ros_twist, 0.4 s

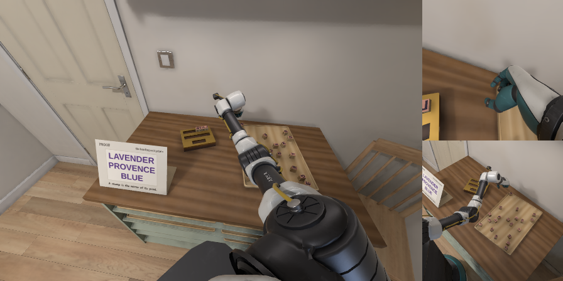R 558 -623 932, 14 6 -99, 46 -89 1, 18, tips 15 24 124, 15 70 126, 6 43 74, -10 40 66, -21 39 60. Base. Head -40 42. Camera 69 -59 1470, 55 -47 -69, -64 -77 2

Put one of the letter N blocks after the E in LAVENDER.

twist: {linear: {x: -0.079, y: -0.155, z: -0.039}, angular: {x: 0.12, y: -0.35, z: -0.59}}
gripper: {position: 0.018}
thumb: {thumb_x: 0.000, thumb_y: 0.000, thumb_z: 0.000}
index: {index_x: 0.000, index_y: 0.000, index_z: 0.000}
middle: {middle_x: 0.000, middle_y: 0.000, middle_z: 0.000}
ring: {ring_x: 0.000, ring_y: 0.000, ring_z: 0.000}
little: {little_x: 0.000, little_y: 0.000, little_z: 0.000}
cmd_vel: {linear: {x: 0.000, y: 0.000}, angular: {z: 0.000}}
head: {pan: 0.00, tilt: 0.00}
